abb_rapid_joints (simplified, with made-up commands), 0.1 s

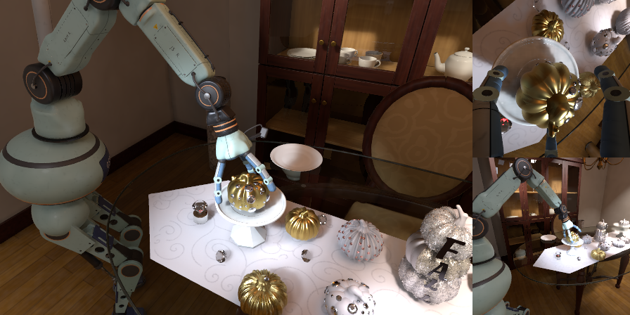R joints 38 34 95 -11 20 88, 463 -422 171, 24 -37 -90, -47 -86 22, 142, tips 0 -82 147, 71 41 147, -71 41 147. Torso joints 273. Camera 265 -1054 679, 22 82 -54, 97 -26 0
MoveAbsJ [38.2,34.2,95.2,-10.5,19.7,88.2], v10, fine, tool0;
g_MoveTo 142.1;
Set_thumb [0.0,-81.8,146.7];
Set_index [70.7,40.8,146.7];
Set_middle [-70.7,40.8,146.7];
Set_torso [272.8];

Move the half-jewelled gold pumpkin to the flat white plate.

MoveAbsJ [38.2,35.1,95.0,-10.9,18.9,88.6], v80, fine, tool0;
